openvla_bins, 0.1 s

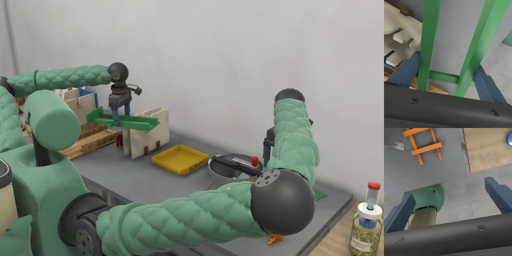R 276 124 1298, 0 92 39, 73 26 -63, 110. L -303 -37 1872, 2 92 40, -40 37 -84, 79. Base. Camera 1736, -1 -92 -39

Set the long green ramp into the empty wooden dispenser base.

128 128 128 128 128 128 255 118 124 137 128 115 123 161 128 128 128
